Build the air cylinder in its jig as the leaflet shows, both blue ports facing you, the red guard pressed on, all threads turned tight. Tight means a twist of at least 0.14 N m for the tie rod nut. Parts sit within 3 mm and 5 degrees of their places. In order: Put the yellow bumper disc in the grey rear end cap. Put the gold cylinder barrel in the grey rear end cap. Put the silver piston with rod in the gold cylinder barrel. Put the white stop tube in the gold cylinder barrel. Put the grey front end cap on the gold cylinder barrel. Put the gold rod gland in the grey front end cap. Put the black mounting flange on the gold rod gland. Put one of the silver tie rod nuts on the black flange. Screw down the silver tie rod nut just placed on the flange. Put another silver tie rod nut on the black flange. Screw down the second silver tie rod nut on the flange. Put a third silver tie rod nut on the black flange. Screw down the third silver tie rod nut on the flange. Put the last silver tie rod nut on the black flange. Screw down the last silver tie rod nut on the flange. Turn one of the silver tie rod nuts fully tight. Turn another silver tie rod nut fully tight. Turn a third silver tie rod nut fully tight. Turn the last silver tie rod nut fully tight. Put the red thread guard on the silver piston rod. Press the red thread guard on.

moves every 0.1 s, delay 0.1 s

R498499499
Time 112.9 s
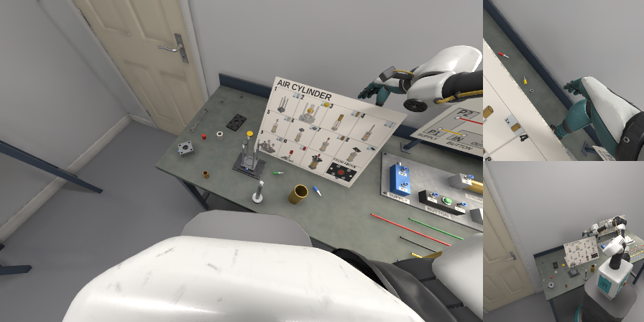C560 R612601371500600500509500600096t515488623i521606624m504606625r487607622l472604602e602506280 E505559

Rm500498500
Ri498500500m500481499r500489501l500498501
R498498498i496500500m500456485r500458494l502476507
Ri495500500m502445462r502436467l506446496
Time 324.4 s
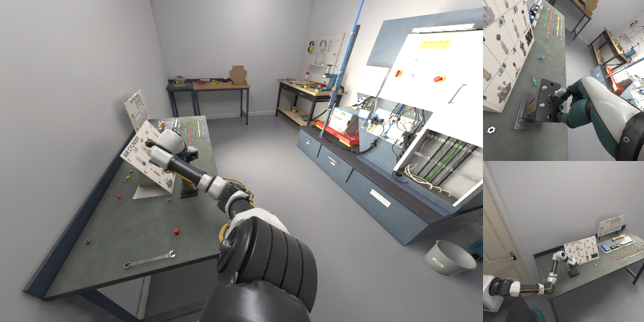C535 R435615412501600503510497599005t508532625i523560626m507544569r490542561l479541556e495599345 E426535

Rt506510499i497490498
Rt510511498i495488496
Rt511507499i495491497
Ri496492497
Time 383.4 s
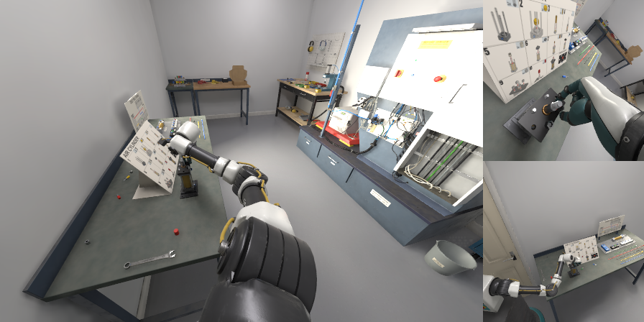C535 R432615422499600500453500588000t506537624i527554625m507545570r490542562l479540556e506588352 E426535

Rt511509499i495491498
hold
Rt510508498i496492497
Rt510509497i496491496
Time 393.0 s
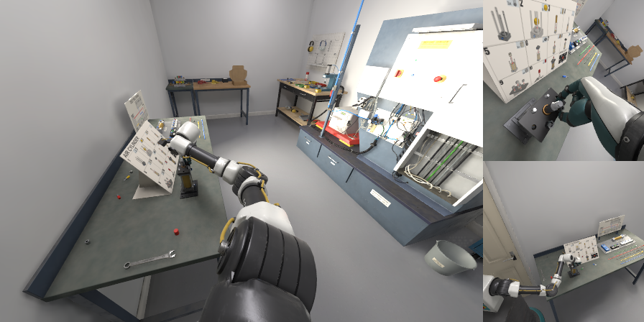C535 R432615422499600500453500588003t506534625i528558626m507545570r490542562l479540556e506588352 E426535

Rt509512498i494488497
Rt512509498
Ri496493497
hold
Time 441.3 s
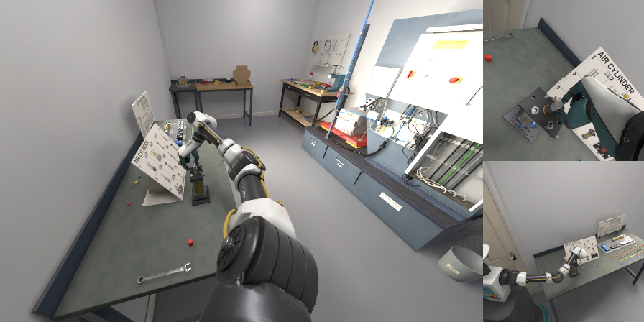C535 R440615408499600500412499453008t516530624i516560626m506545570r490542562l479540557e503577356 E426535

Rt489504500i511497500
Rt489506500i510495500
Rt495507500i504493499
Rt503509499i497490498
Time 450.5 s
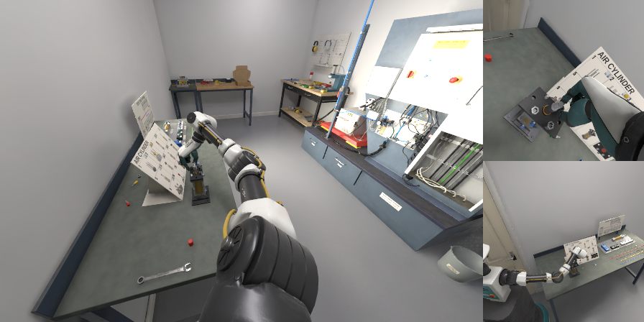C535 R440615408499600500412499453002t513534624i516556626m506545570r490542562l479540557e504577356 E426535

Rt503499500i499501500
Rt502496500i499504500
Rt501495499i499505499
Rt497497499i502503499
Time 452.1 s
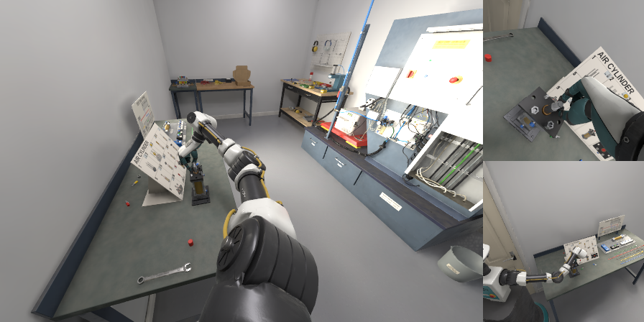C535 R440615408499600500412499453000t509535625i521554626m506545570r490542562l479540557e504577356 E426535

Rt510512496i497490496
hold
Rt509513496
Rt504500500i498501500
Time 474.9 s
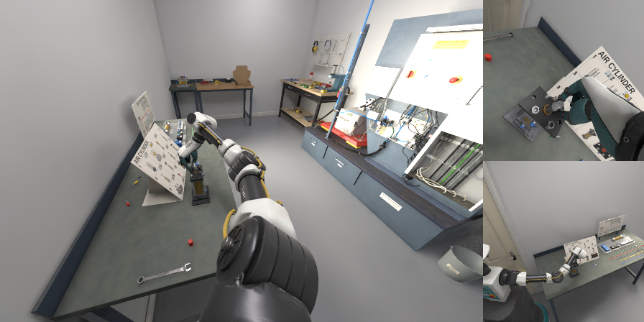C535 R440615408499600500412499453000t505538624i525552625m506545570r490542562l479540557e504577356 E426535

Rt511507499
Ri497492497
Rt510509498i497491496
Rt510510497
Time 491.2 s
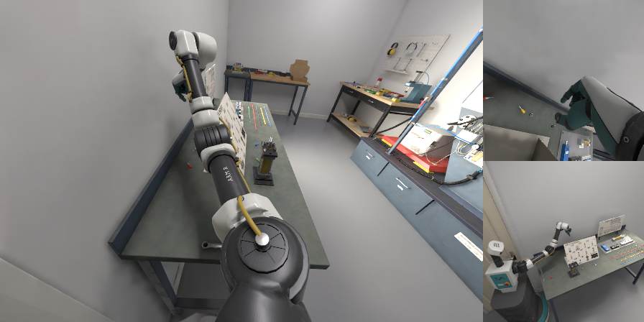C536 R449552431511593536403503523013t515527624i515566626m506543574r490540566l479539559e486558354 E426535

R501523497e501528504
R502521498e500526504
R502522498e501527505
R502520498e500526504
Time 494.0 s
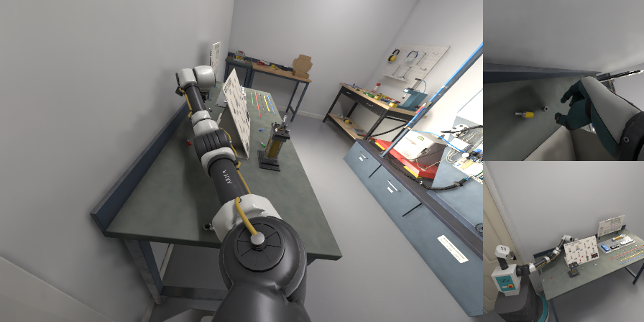C537 R463583454523594526438493579013t515527624i515566626m506543574r490540566l479539559e492565351 E426535

R502511502
R502504499501502500500
hold
hold
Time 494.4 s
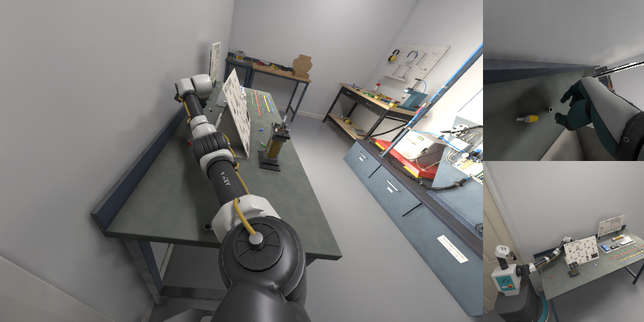C537 R463589456524594526444491582013t515527624i515566626m506543574r490540566l479539559e491567351 E426535

hold
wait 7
R502502497
R502507497
R503513497499500500500
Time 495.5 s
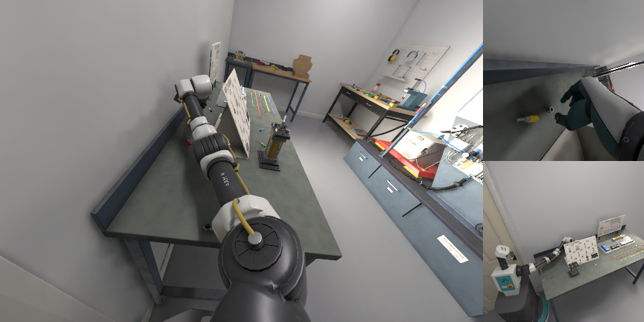C537 R463590456524593526444491582013t515527624i515566626m506543574r490540566l479539559e491567351 E426535

R503516497
R502515497
R501510497
R502504497
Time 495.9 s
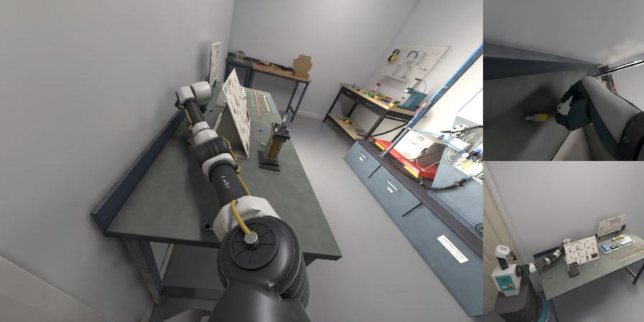C537 R463597456524594525444492583013t515527624i515566626m506543574r490540566l479539559e493571351 E426535

hold
hold
hold
R501498497t500504501i500494500
hold
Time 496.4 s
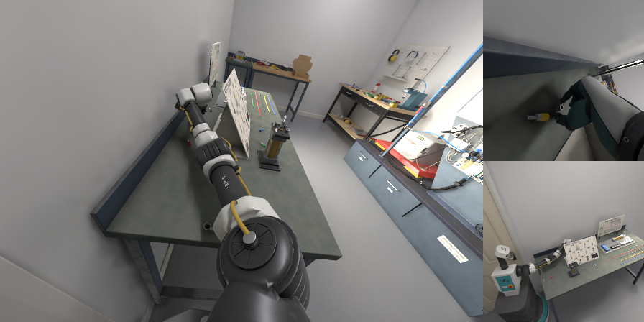C537 R464597456524594526444492583013t515527624i515566626m506543574r490540566l479539559e493572351 E426535

Rt500505500i500494500
Rt501506500i501494500
Rt501506500i501494500
Rt501505500i501493500
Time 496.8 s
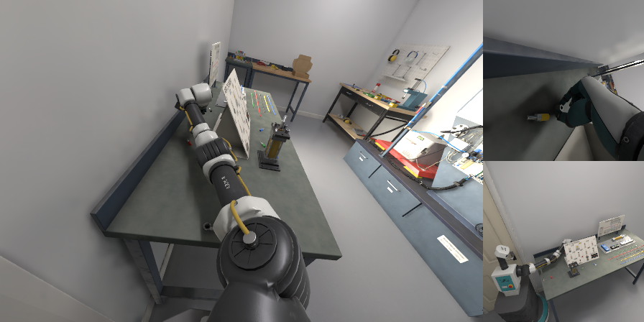C537 R463597456524594526444492583003t515533625i516558626m506543574r490540566l479539559e493572351 E426535

Rt501504498i501496498
Rt501508497i501492496m500500498r500500498l500500499
Rt502512496i502488495m500500497r500500497l501500497
Rt501511497i501490497m500500497
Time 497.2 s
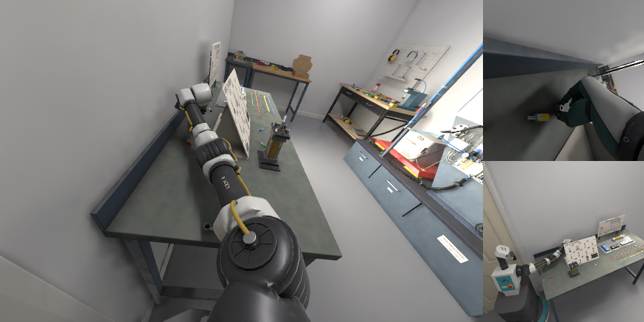C537 R463597456524594525444492583002t515533624i516557625m506543573r490540565l479539559e493572351 E426535

Rm500500497r500500497
Rm500500497r500500497l500500498
Rm500500497l500500498
Rt501507498i501494498m500500497r500500497l500500498
Rt501506498i501495498m500500497l500501498
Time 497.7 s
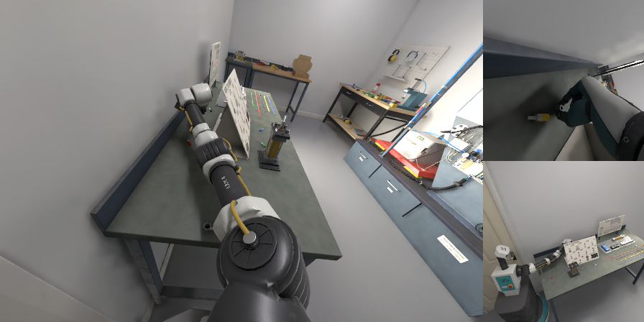C537 R463597456524594525444492582002t514533624i516557626m506544569r490540561l479539555e493572351 E426535

Rr500501498
R502495497
R502488497r499502500
R501480497
R501473497
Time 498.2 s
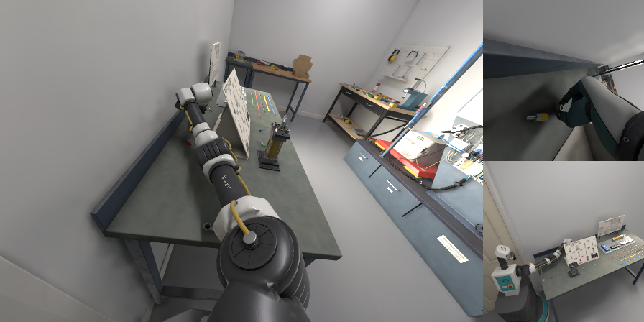C537 R464595456524594525444492583002t514533624i516557626m506544566r490541559l479540553e493570351 E426535

R502467492500497499500
R503460484498492496500
R505454478497488494500
R505450475497485493500
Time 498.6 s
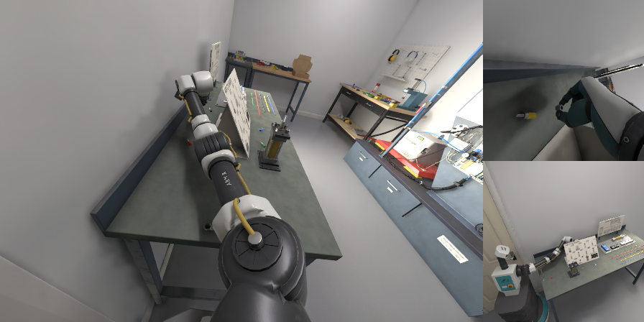C537 R464582452525593526438495579002t514533624i516557626m506544566r490542559l478540553e492565352 E426535

R505449474498485493500t502507498i501494498
R505450473499485493500t502508498i501493498r500500499
R505451472500486493500t502509497i501492497m500501498r500501498l500501499
R505452471501487493500t501510497i501490497l500501498
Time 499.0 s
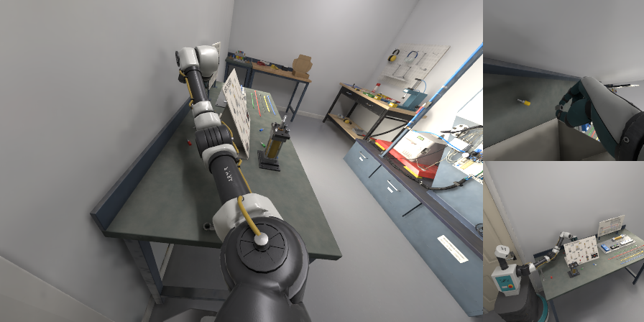C537 R466562443529591530423503564002t515533624i516557626m506544566r490542559l478540553e491559352 E426535

R505454470504489495500t502511497i502489496m500501498r500501498
R506457468509493497500t502512497m500500498
R507467471510496499500
R505477478508498500500r500500499
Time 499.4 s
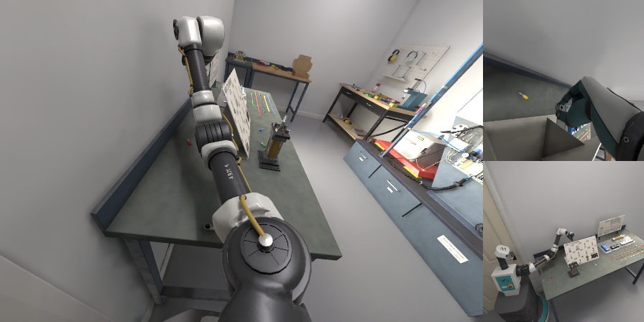C537 R467547434530587539416504554002t515534624i516557625m506545564r490543557l478541552e492559353 E426535

R503487488505499500500
R502494495t501510497i501491497
R501497497t501506498i500494498
R501498498t501505499i500495499m500500501r500500501l501500501
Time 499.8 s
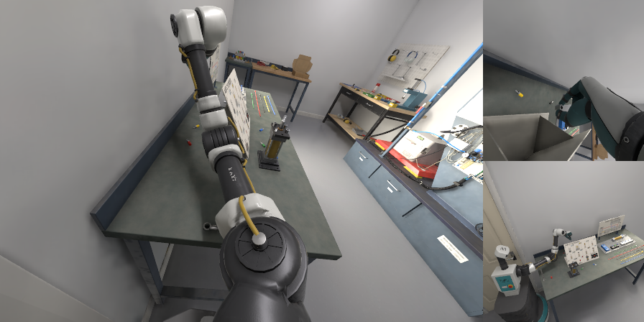C537 R468541428529583547415500553002t515534624i517557625m506545563r490543556l478541551e497562354 E426535

Rm500500502r500499502
Rm500499503l501499502
Rr500499502
R500498499
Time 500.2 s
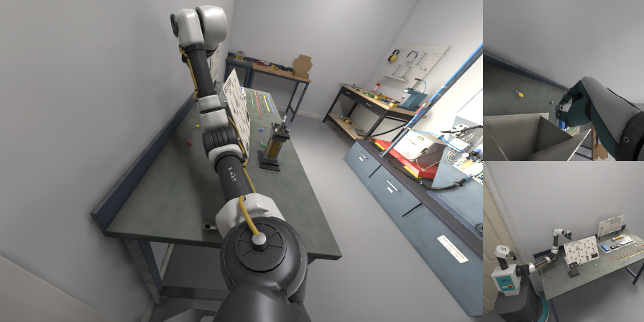C537 R468541428529583547415500553002t515533625i516557626m506544566r490542558l479541553e497562354 E426535

R500498500
hold
R501498499
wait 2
R501496498
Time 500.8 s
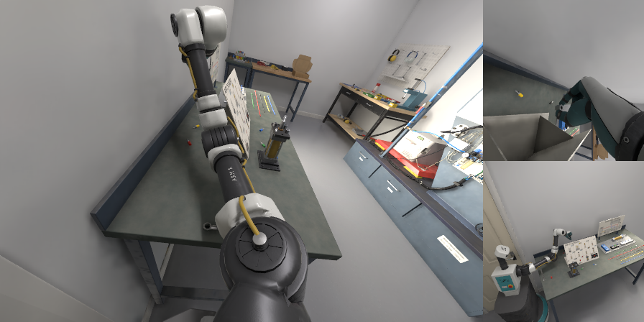C537 R468541429529583547415500553002t515533625i516557626m506544566r490541559l479540553e496561354 E426535

R502493498e500495500
R502488498e501490499
R502482498e502484498
R502478498500500501500e502479497
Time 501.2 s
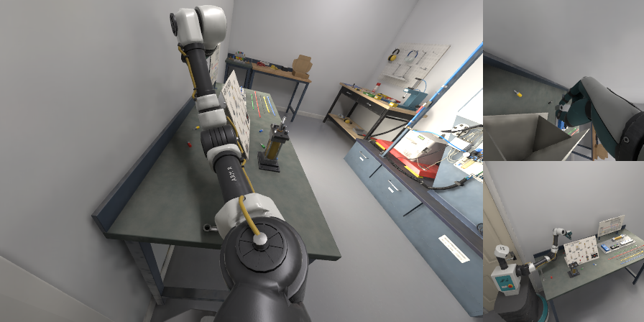C537 R467540429529583547415500553002t515533625i516557626m506544566r490541559l479540553e494561353 E426535

R502475498e500475496
R501472499e496472495
R500469499e494469494
R500471498e497470495
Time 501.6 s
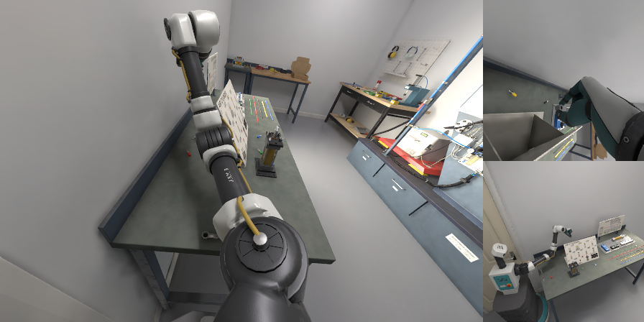C537 R462540430528584547415499552002t515533625i516557626m506544566r490541559l479540553e488562353 E426535

R500474498e501474496
R501475499501500500500e501474496
R501476499e501475496
R500478498e501477497
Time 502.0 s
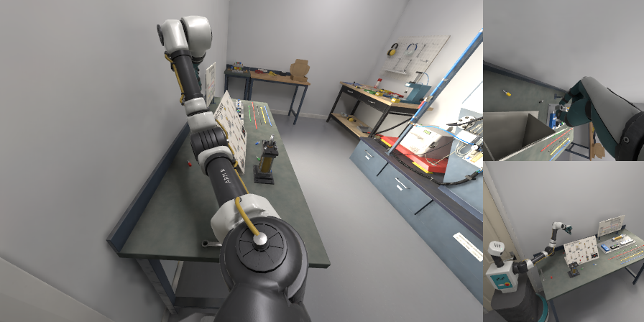C536 R456540432528584547415499552002t515533625i516557626m506544566r490541559l479540553e482560353 E426535

R500479498e502477497
R500477498e501475497
R501477498e501474497
R500477498t500505498i501494498m500500501e501475497
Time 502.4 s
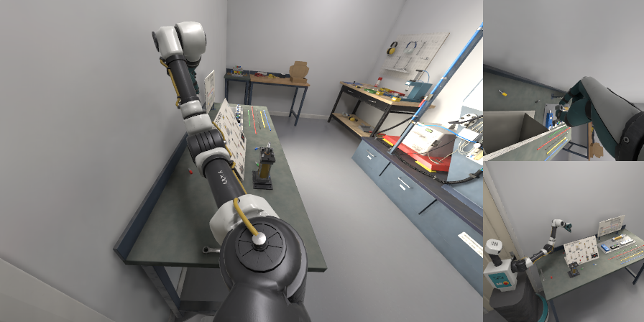C536 R452541433528584547415499552002t515533625i516557626m506544566r490541559l479540553e478559352 E426535

R500478499e501476498
R501478499e501476498
R501480498e502478498
R501480498e502479498
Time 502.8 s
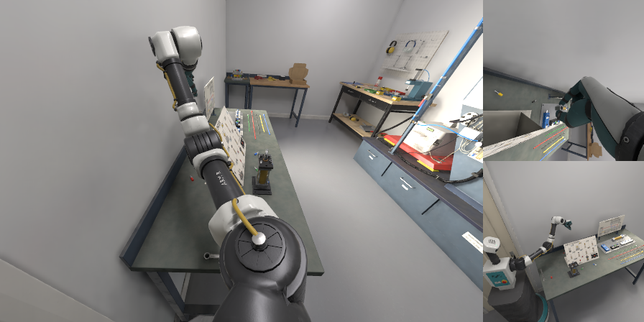C535 R449541434528583547415499552002t515533624i516557626m506544567r490541559l479540553e475559352 E426535

R500479498e501477498
R500479498e501477498
R500479498500500499500e501478498
R501477498e501475498
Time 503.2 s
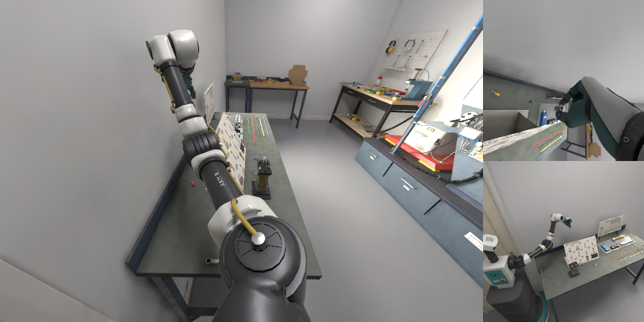C535 R446541434528584547415499552002t515533624i516557626m506544567r490541559l479540553e473559352 E426535

R501476498e502475499
R501477498e503476499
R500477498e503476499
R500476499e502475499
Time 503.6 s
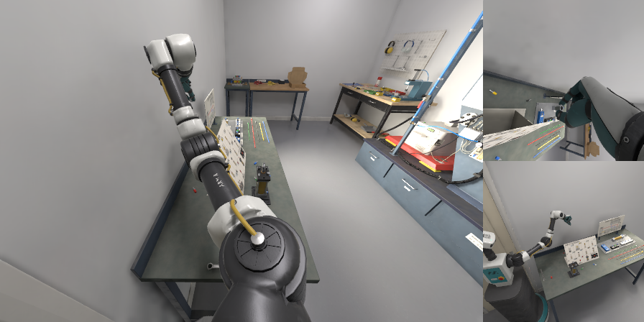C535 R444542435529583547415500552002t515533624i516557626m506544567r490541559l479540553e470558351 E426535

R500475498e501474499
R500477498e502476500
R501480498e505480501
R501485498e506485502
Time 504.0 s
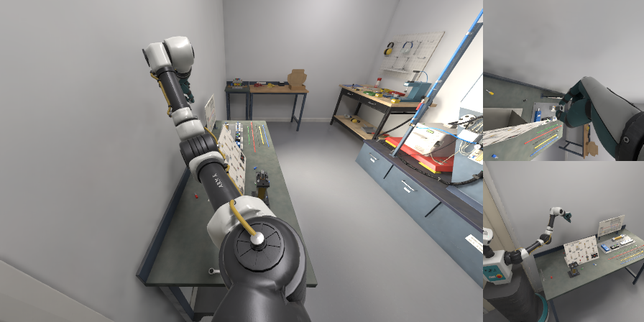C535 R442543435529583547415500552002t515533624i516557626m506544567r490541559l479540553e469559351 E426535

R501490498e504490502
hold
hold
hold
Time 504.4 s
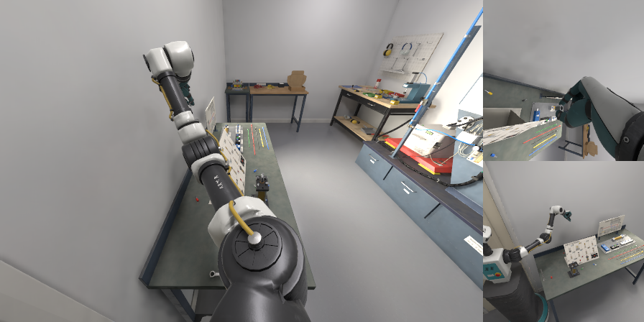C535 R442545435529583547415500552002t515533624i516557626m506544567r490541559l479540553e470560352 E426535

hold
hold
hold
B498500501
B491501504
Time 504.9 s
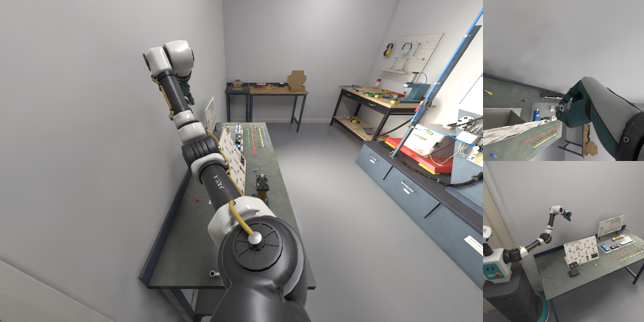C535 R442545435529583547415500552002t515533624i516557626m506544567r490541559l479540553e470559352 E426535

R502497498 B481502509
B471502513
B462502517
B455503521
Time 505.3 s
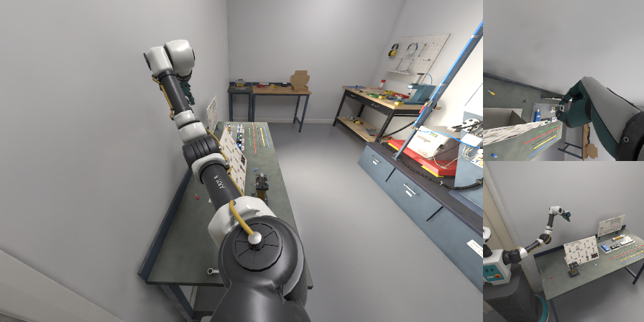C535 R443545435529583547415500552002t515533624i516557626m506544567r490541559l479540553e475560350 E426535

B447503524
B442503526
B437503529
B435503530
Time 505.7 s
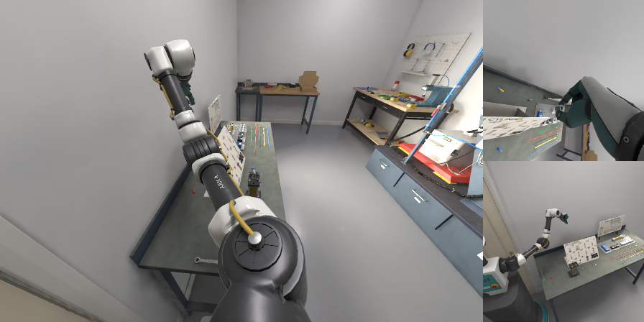C535 R443544435529583547415500552002t515533624i516557626m506544567r490541559l479540553e471559352 E426535

B433503531
B432504531
B435504530
B437503529
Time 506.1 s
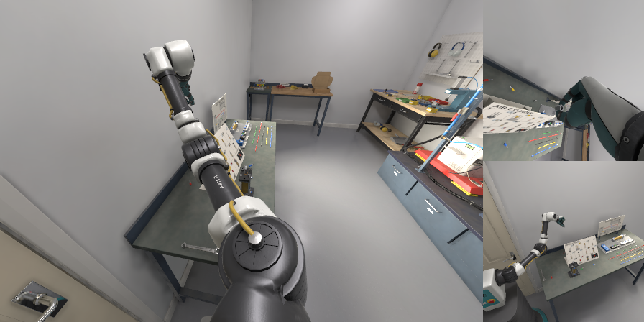C535 R442545435529583547415500552002t515533624i516557626m506544567r490541559l479540553e470559352 E426535

B441503527
B447503525
B453503522
B461502518
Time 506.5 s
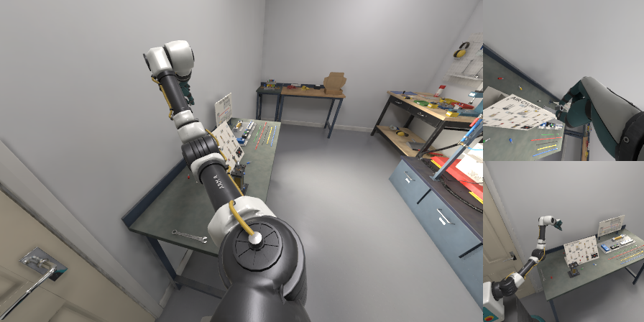C535 R442544435529583547415500552002t515533624i516557626m506544567r490541559l479540553e470559351 E426535

B470502514
B479502509
B489501504
B495499503
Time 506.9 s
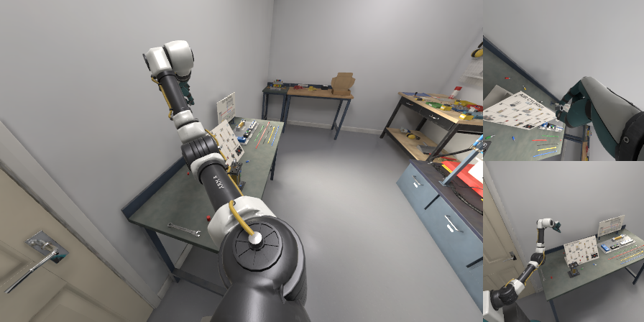C535 R441544435529583547415500552002t515533624i516557626m506544567r490541559l479540553e468559352 E425535

B493497505
B485493508
B476489512
B469486516
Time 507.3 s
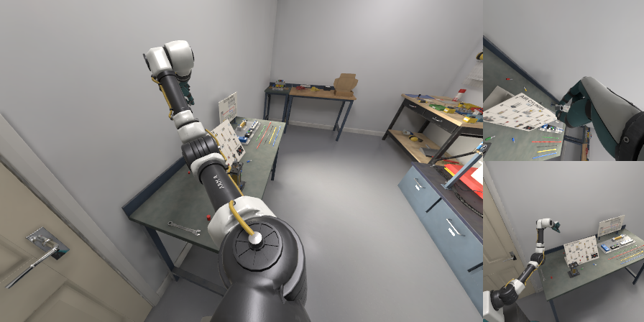C535 R442545435529583547415501552002t515533624i516557626m506544567r490541559l479540553e473559352 E426535

B463484519
B459483521
B458482522
B460482522
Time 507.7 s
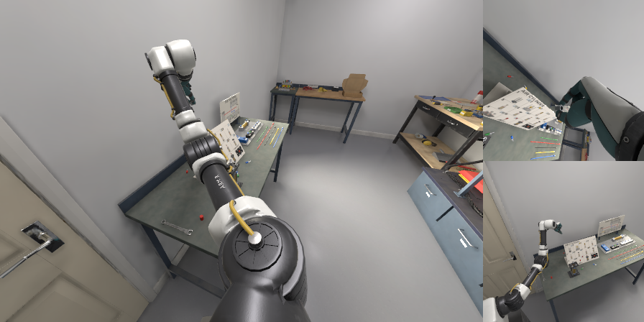C535 R443544435529583547415500552002t515533624i516557626m506544567r490541559l479540553e471559352 E426535

B462482521
B465484518
B471487515
B477490512
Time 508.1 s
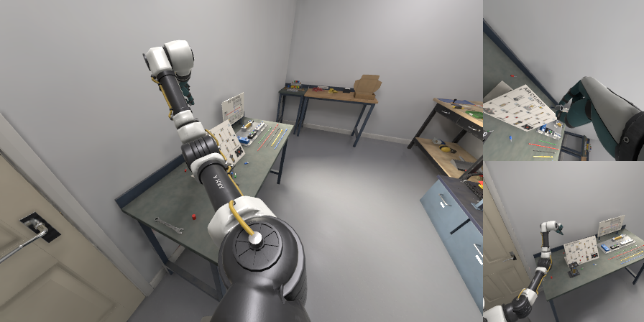C535 R442545435529583547415500552002t515533624i516557626m506544567r490541559l479540553e470559351 E426535

B486494508
B493497503
B499499501
B499499501
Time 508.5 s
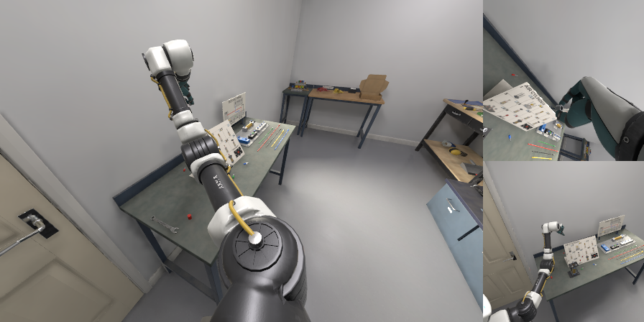C535 R441544435529583547415500552002t515533624i516557626m506544567r490541559l479540553e468559351 E425535

B497497502
B495495503
B494494504
B492493504
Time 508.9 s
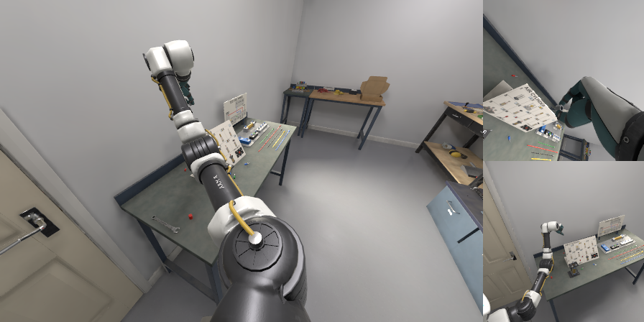C535 R442545435529583547415500552002t515533624i516557626m506544567r490541559l479540553e471559352 E426535

B491491505
B490490506
B489489507
B487488508
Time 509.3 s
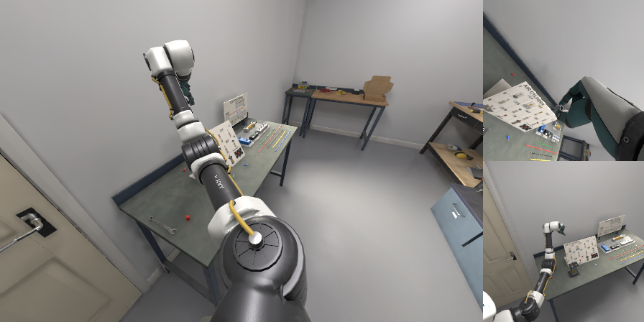C535 R442545435529583547415500552002t515533624i516557626m506544567r490541559l479540553e471559352 E426535

B486486509
Rt502506499 B485485510
B484484510
B482482511
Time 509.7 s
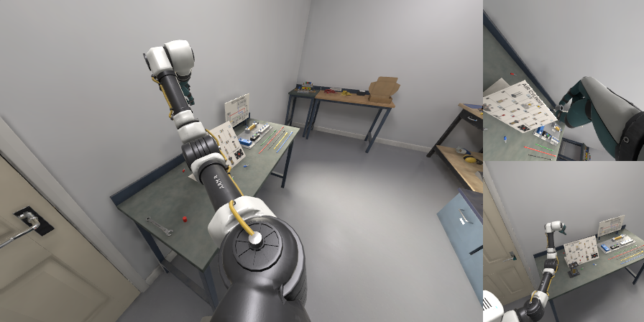C535 R442544435529583547415500552003t515533624i516557626m506544567r490541559l479540553e470559352 E426535

B481481511
B480480512
B480480513
B479478514
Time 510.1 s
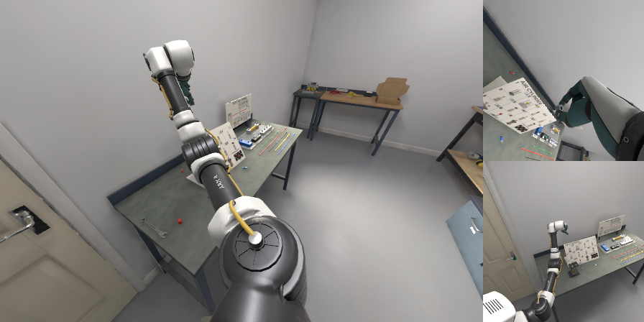C535 R442545435529583547415500552002t516533625i516557626m506544567r490541559l479540553e471559352 E426535

B477477515
B476476515
B475475515
B475475515
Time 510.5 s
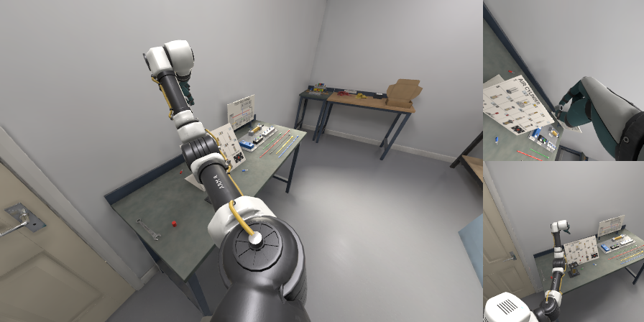C535 R442544435529583547415500552002t516533625i516557626m506544567r490541559l479540553e472559353 E426535

B474474516
B472473518
Rt500506498 B472472518
B472471518
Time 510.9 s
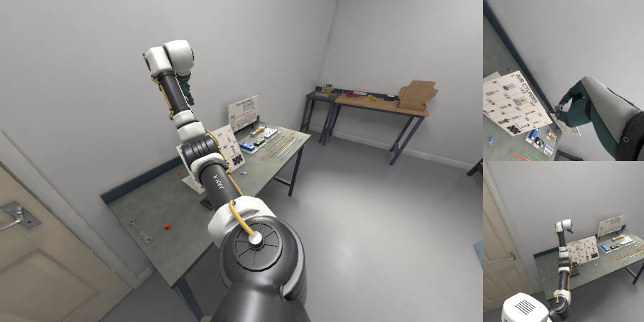C535 R442545435529583547415500552002t516533625i516557626m506544567r490541559l479540553e471559353 E426535

B471471518
B470470518
B470470518
B470469519
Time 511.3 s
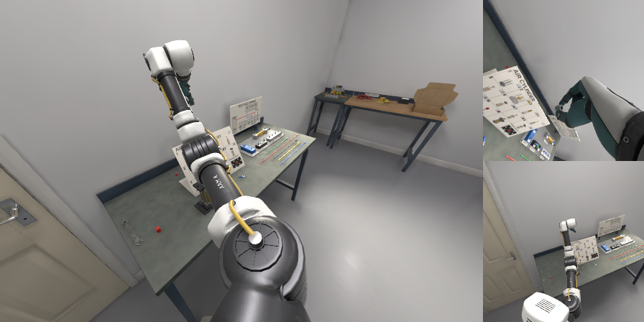C535 R442545435529583547415500552002t515533624i516557626m506544567r490541559l479540553e470559352 E426535

B470469520
B469469520
B469469519
B468468519
